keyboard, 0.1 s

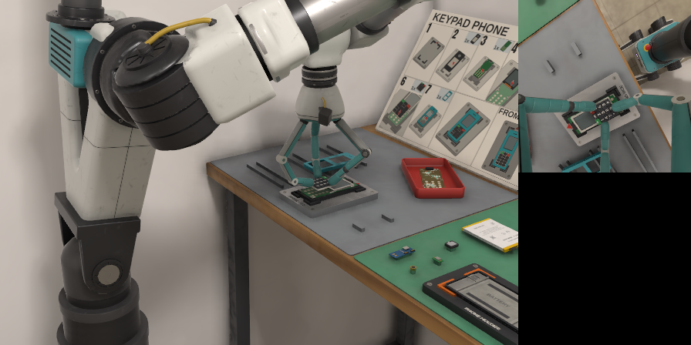R 105 520 1131, 3 100 -2, -88 3 47, 32, tips 0 -23 167, 18 10 167, -20 12 167. Camera 537, 0 39 92, 100 1 0

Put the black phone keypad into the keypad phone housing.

> x15
